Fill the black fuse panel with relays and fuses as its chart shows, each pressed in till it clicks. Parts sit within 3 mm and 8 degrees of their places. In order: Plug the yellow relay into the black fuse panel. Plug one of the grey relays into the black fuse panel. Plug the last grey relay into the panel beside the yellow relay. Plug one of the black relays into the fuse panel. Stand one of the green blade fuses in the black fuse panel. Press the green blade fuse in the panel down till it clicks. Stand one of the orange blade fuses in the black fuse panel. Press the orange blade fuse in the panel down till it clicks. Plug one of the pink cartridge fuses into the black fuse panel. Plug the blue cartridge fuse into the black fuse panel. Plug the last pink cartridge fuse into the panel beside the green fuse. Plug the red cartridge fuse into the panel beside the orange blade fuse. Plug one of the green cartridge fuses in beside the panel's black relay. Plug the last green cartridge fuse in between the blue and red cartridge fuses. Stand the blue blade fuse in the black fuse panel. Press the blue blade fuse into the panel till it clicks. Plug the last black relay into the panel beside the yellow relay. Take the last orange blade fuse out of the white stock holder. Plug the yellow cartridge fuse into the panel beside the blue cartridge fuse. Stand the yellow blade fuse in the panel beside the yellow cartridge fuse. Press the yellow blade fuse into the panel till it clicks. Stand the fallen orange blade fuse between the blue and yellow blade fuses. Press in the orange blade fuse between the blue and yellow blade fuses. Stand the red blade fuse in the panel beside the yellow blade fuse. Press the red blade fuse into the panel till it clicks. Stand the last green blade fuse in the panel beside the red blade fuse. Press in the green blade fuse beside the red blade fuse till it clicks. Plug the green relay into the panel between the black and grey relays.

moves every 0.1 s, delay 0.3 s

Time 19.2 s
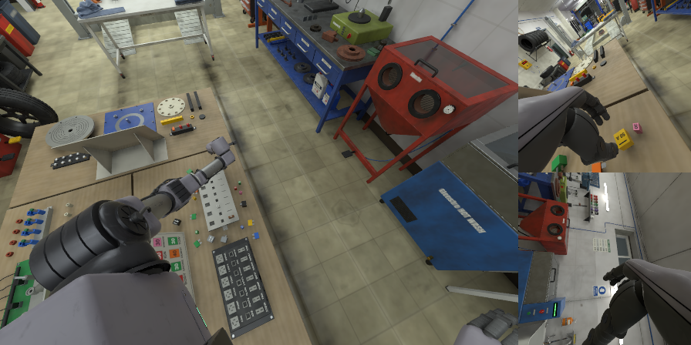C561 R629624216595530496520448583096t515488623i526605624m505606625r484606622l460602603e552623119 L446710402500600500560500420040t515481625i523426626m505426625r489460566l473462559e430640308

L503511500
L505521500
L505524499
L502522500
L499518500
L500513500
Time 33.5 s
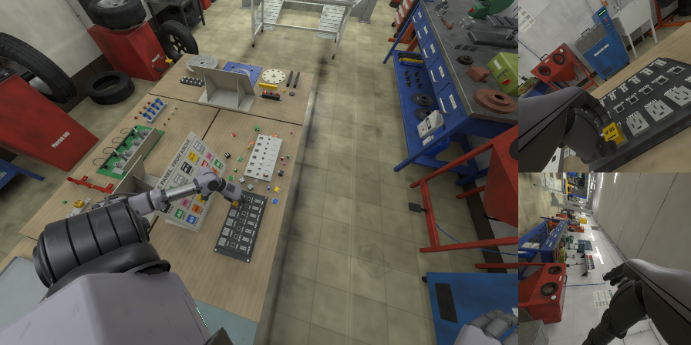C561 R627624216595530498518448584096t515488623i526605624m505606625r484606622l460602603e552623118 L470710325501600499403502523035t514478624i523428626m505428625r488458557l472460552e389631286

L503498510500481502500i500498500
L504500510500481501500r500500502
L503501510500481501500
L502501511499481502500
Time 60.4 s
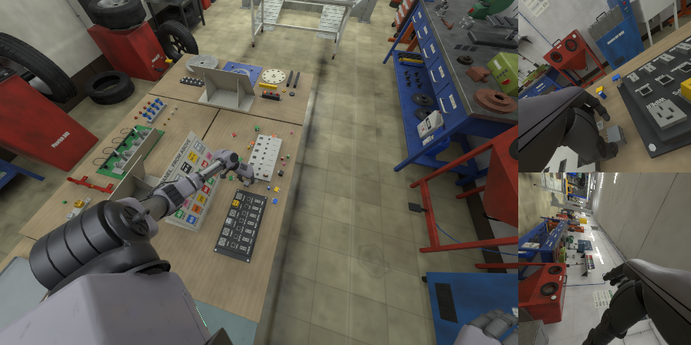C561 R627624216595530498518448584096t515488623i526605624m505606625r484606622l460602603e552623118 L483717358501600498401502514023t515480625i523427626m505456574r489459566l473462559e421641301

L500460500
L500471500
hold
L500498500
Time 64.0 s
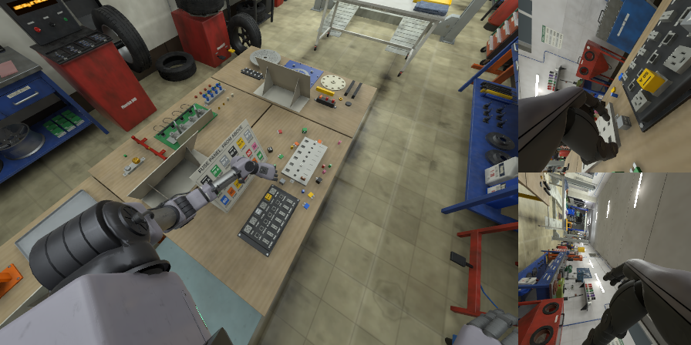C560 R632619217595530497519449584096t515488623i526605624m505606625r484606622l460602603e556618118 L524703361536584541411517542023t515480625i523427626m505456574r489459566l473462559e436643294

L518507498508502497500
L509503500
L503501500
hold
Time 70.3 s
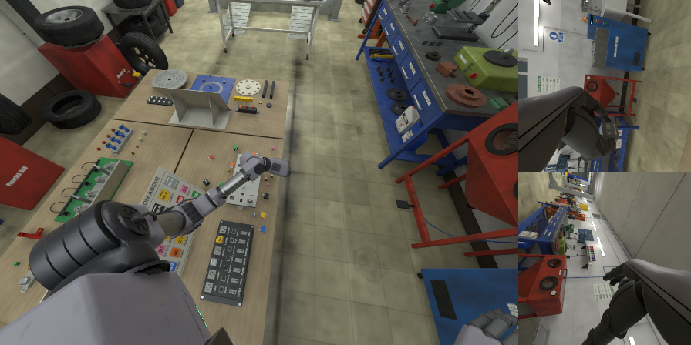C561 R627620212595530494521448583096t515488623i526605624m505606625r484606622l460602603e550619115 L538684360546571554416514553013t514473624i522436625m505455563r488457556l472461552e437646287

Lt504488497l500499499 B529519465
B521514474
B511508486
hold
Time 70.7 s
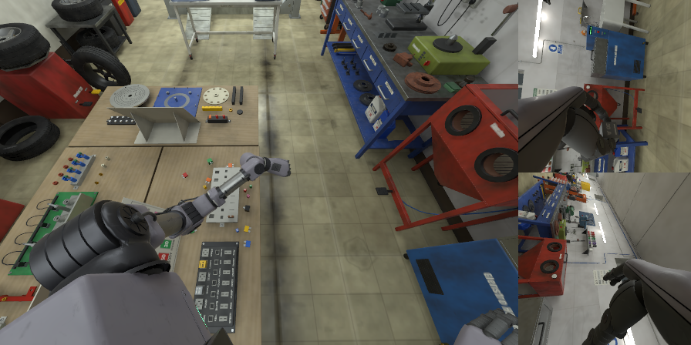C561 R629623216595530496520448583096t515488623i526605624m505606625r484606622l460602603e553622117 L537687361545571555415514551013t514473624i522436625m505455563r488457556l472461552e439649288

hold
hold
Lt501488497
hold
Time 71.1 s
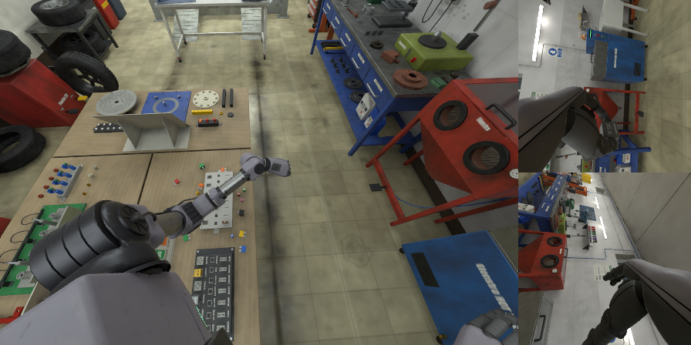C561 R625624215595530498518448584096t515488623i526605624m505606625r484606622l460602603e550623116 L531688359544571555414514550013t516473624i522436625m505455563r488457556l472460551e435650287

hold
L492502499500503503500
L483503497501505507500t503481495i499518494m500500501l500500501
L473505496502508511500t503474491i498525490
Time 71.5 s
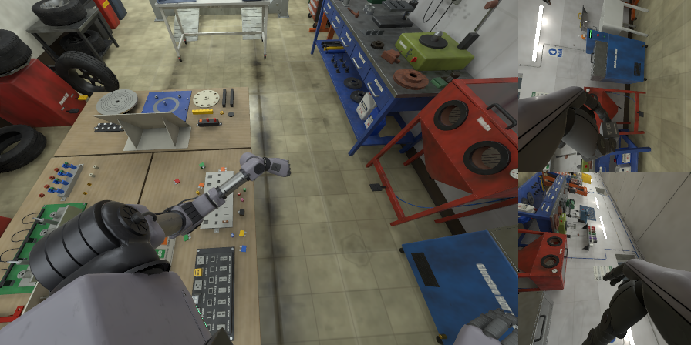C561 R625624215595530498519448584096t515488623i526605624m505606625r484606622l460602603e550623116 L531688359544571555415515550013t515473624i522436625m505455563r488457556l472460551e435650287

L468506494502510514500
L465507494501511515500t504474491m500500499l500500499
L464507495501511515500t506475491i498525489
L463507494501512516500
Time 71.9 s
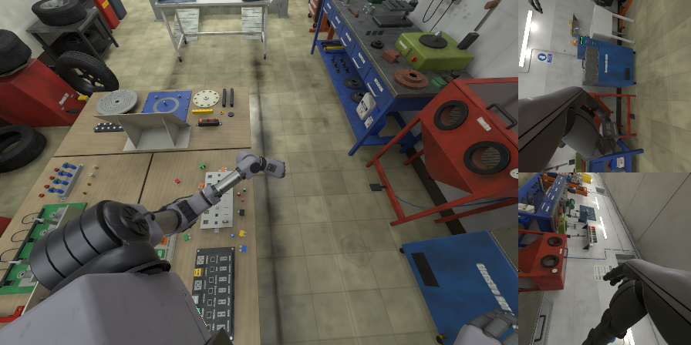C561 R625624215595530498518449584096t515488623i526605624m505606625r484606622l460602603e550623116 L522690357540575553418504557012t514472624i522437626m505455564r488457556l472460552e431649289

L464507494501512516500
L463507494501511516500
L463507494501511516500
L463507493502511515500
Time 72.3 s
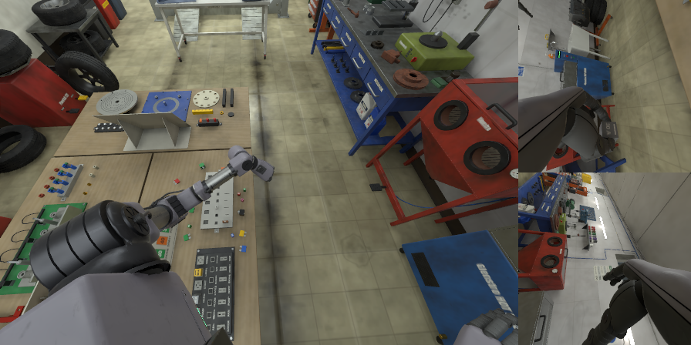C561 R625624215595530498518448584096t515488623i526605624m505606625r484606622l460602603e550623116 L507693355531582549430485570011t513472624i522436626m505455563r488457556l472460551e422646292

L462507493501511515500
L462507493501511516500
L463506494501512516500
L462506493501512516500
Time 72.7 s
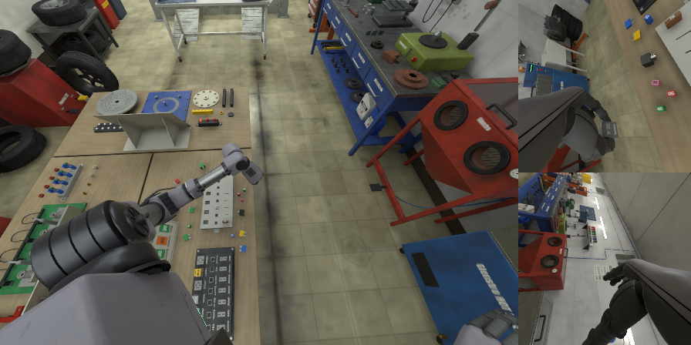C561 R625624215595530498518448584096t515488623i526605624m505606625r484606622l460602603e550623116 L491696352521586547447470579011t513472624i522436626m505455563r488457556l472460550e415643294

L462506493500511516500
L461506493500511516500
L461506493501511515500
L461506493501511515500
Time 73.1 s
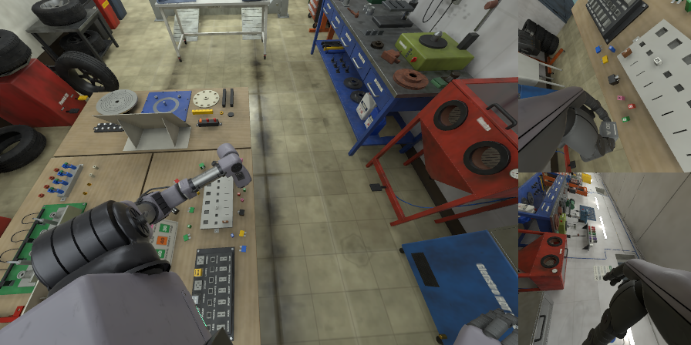C561 R625624215595530498518448584096t515488623i526605624m505606625r484606622l460602603e550623116 L474699349509589545469459586011t513472624i522436626m505455563r488457556l472460550e409641294

L461507493500511516500t507475491i498526489
L461507493500511516500
L460506492500511516500
L459506492500511516500
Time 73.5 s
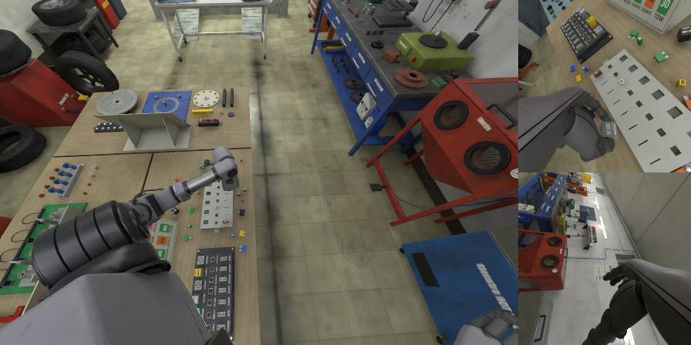C561 R625624215595530498519448584096t515488623i526605624m505606625r484606622l460602603e550623116 L457701346497589546493454589011t513472624i522436626m505455563r488457556l472460550e404640291

L460506493500511516500
L459507492499512516500
L459507492499512516500
L459507492499511516500
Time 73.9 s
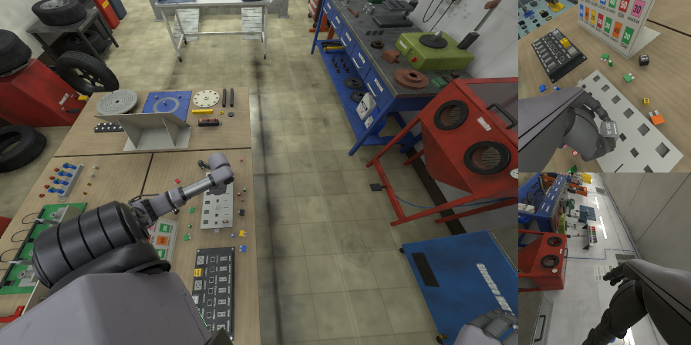C561 R625624215595530498519448584096t515488623i526605624m505606625r484606622l460602603e550623116 L442703343486587547515455588012t515472624i522436626m505455563r488457556l472460550e400640287

L460507492500511515500
L459508492499511516500
L460510492499511516500
L461512492499511516500
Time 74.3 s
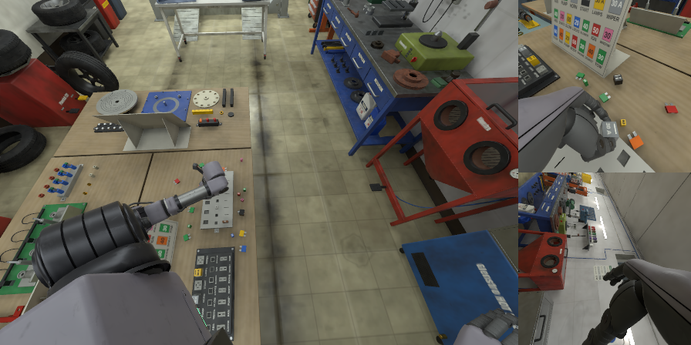C561 R625624215595530498519448584096t515488623i526605624m505606625r484606622l460602603e550623116 L422706340473583549542464583012t515472624i522436626m505455563r488457556l472460550e397640281

L462515492499511515500
L465520493499510514500
L471524494499509512500
L482524496500506507500
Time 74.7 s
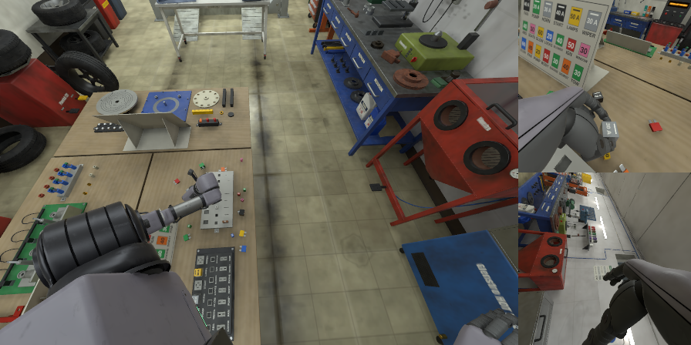C561 R625624215595530498519449584096t515488623i526605624m505606625r484606622l460602603e550623116 L405711336464577553562477575012t515472624i522436626m505455563r488457556l472460550e394641273

L493521498500503503500
L500516500
L501511500
L501506500
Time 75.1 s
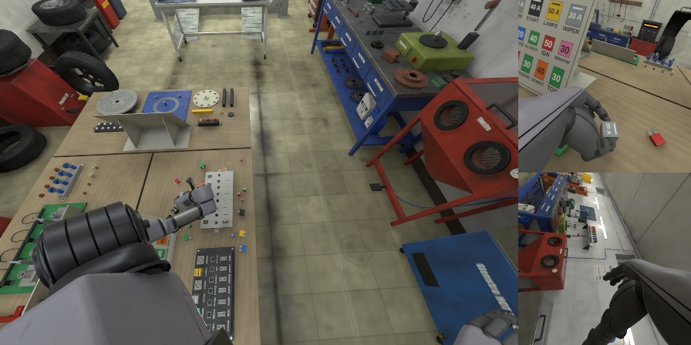C561 R625624215595530497519449584096t515488623i526605624m505606625r484606622l460602603e550623116 L395720334459572556572487568012t515472624i522436626m505455563r488457556l472460550e397644267

hold
hold
hold
hold
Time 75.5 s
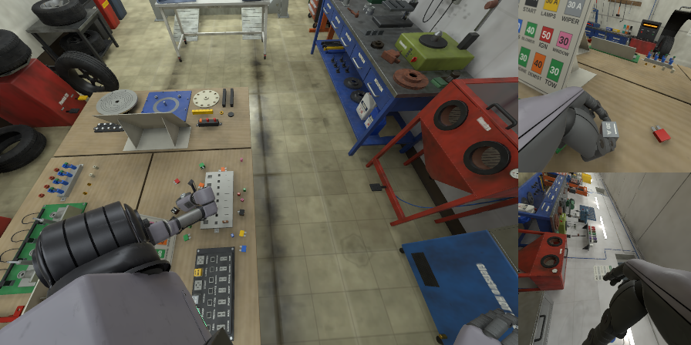C561 R625624215595530498519448584096t515488623i526605624m505606625r484606622l460602603e550623116 L395724335459572556572488568012t515472624i522436626m505455563r488457556l472460550e401646266

hold
hold
hold
L499500500
hold
L499500499
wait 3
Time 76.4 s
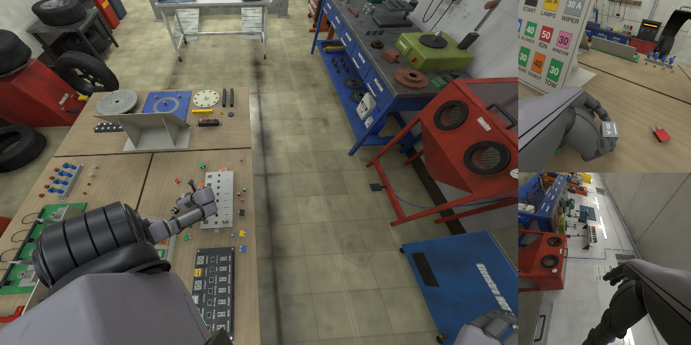C561 R625624215595530498519448584096t515488623i526605624m505606625r484606622l460602603e550623116 L395724335459572556572488568012t515472624i522436626m505455563r488457556l472460550e401646266

Lt504481494i498520492
Lt501493498i499507498
Lt500501500i500499500
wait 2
Lt501500500i500499500
Lt500503500i500498500
Lt500506500i500493500m500501503r500501503l500501502
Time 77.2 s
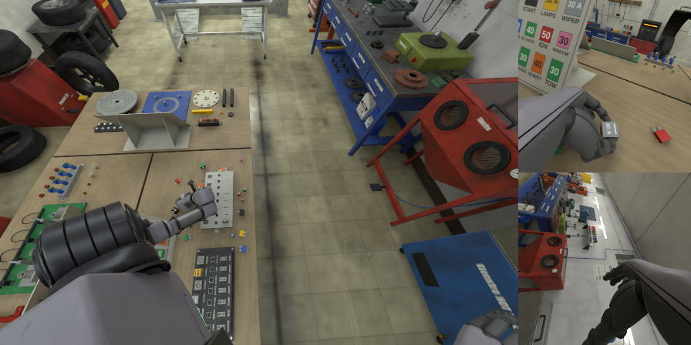C561 R625624215595530498519448584096t515488623i526605624m505606625r484606622l460602603e550623116 L395724334459572556572488568015t515474624i522434626m505455563r488457556l472460550e401646266

Lt500506500m500502507r500501505l501502505
Lt500503500m500502507r500501505l501502506
Li500499500m500500506r500501505l500502505
Lm500499505r500501505l500501504
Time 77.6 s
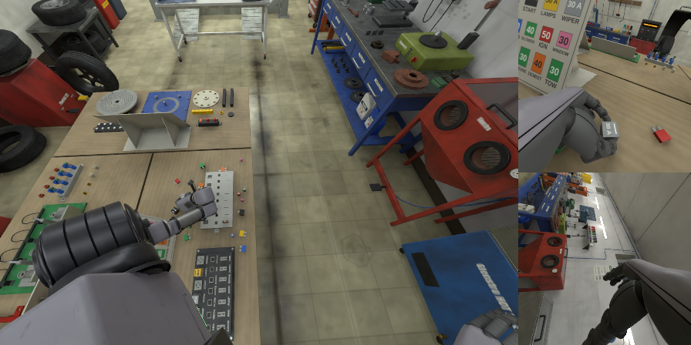C561 R625624215595530498519448584096t515488623i526605624m505606625r484606622l460602603e550623116 L395724334459572556572488568019t515477624i522431626m505455563r488457557l472460551e401646266

Lr500501504
Lm500500502
hold
L500499500
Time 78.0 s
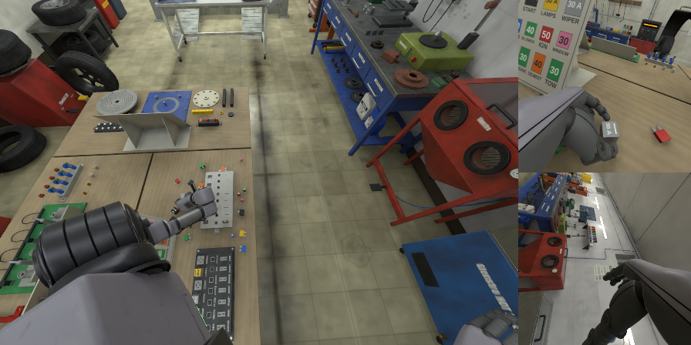C561 R625624215595530498519448584096t515488623i526605624m505606625r484606622l460602603e550623116 L395724334459572556572488568023t515480624i523427626m505457572r489459564l473463558e401646266

L500496500
L500486500
L500474500
L499466501
L499463501
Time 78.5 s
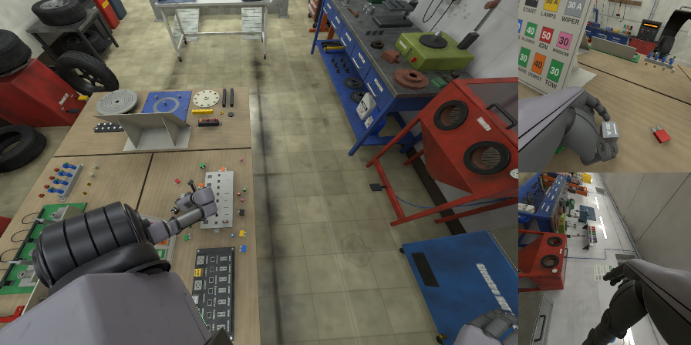C561 R625624215595530498519448584096t515488623i526605624m505606625r484606622l460602603e550623116 L395723334459572556572488568023t515480624i523427626m505457574r489460566l473463559e400645266

L500476501
hold
hold
hold
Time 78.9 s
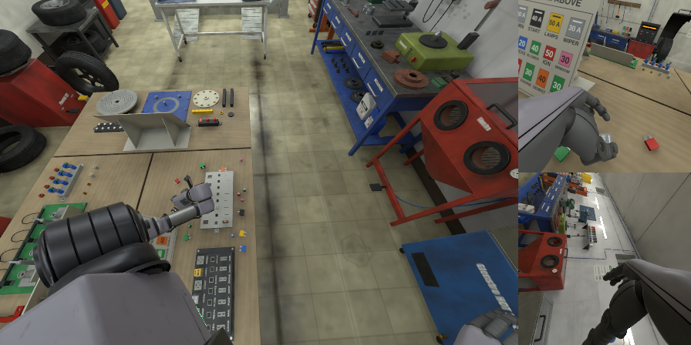C561 R625624215595530498518448584096t515488623i526605624m505606625r484606622l460602603e550623116 L395710334460572556572487568023t515480624i523427626m505457574r489460566l473463559e391640267

hold
Lt500503501i500496501m500500505
Lt500513502i501485502m500495523
Lt500524501i502478501m500472544
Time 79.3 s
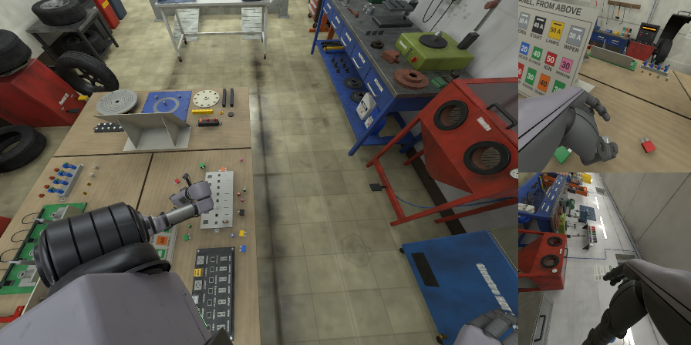C561 R625624215595530498519449584096t515488623i526605624m505606625r484606622l460602603e550623116 L395708334459572556572488568023t515480624i523427626m505457574r489460566l473463559e390639268

Lt500526498i503474497m500448542
Lt501518496m500446524
Lm500467505
Lt500504499m500485500
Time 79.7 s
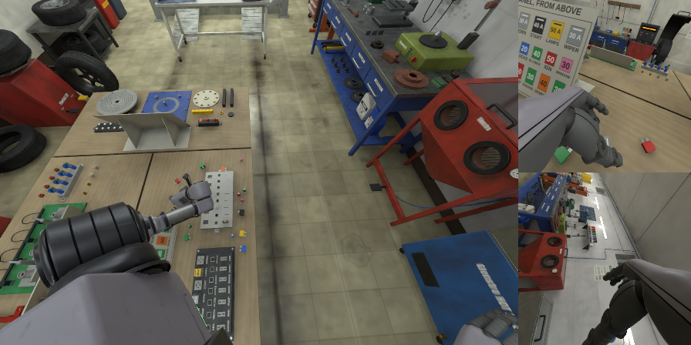C561 R625624215595530498519448584096t515488623i526605624m505606625r484606622l460602603e550623116 L395708334459572556572488568060t515499626i525407628m505441612r489460566l473463559e390639268

Lm500494500
hold
L500500500500499499500t500492501i500502500m500504500
L499501501499495497500t500488502i499506501m500508500
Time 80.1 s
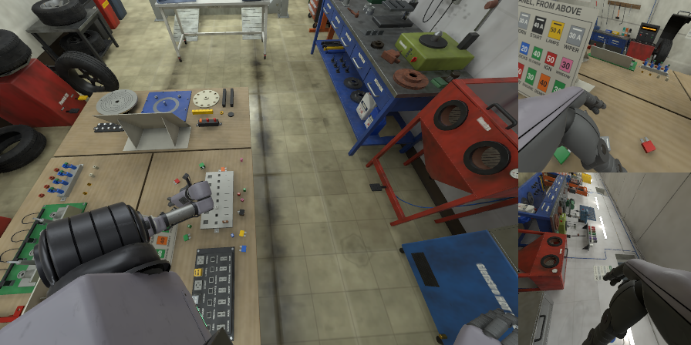C561 R625624215595530498519448584096t515488623i526605624m505606625r484606622l460602603e550623116 L395708334459572556572488568096t515513623i526396625m505395625r489460566l473463559e390639268

L499501502498492495500t500489501i499508500m500511500
L499502504498488493500t500490500i499506499m500511500
L499503504497485491500t500490500i500504498m500511500
L499503505496484490500t500490500i500505499m500510500
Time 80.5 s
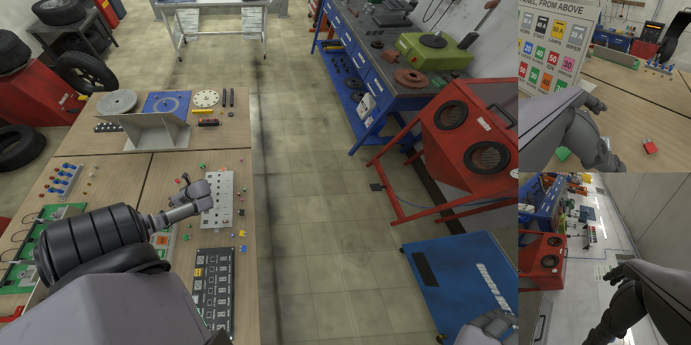C561 R625624215595530498519449584096t515488623i526605624m505606625r484606622l460602603e550623116 L394709334459574554569486571087t515503624i525403627m505400625r489460566l473463559e389638269

L500502505495484489500t500489500i499507500m500510500
L500502504495485489500t500489500i499510500m500511500
L499502503496484490500t500492500i499510500m500507500
L499501503496484490500t500498500i499510500m500505500
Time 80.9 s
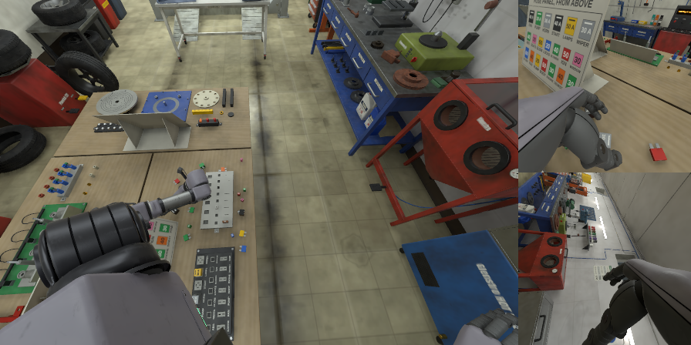C561 R625624215595530498518448584096t515488623i526605624m505606625r484606622l460602603e550623116 L394710336459581542550482585064t515491625i524410625m505414625r489460566l473463559e386633279

L499501503495484490500t500498500i500505500m500504500
L499500503495484490500t500501500i500501500m500501500
L500500503496484490500t500492498i500503499m500504499r500500499
L500500503497484490500t500499500i500502500m500501500r500501500
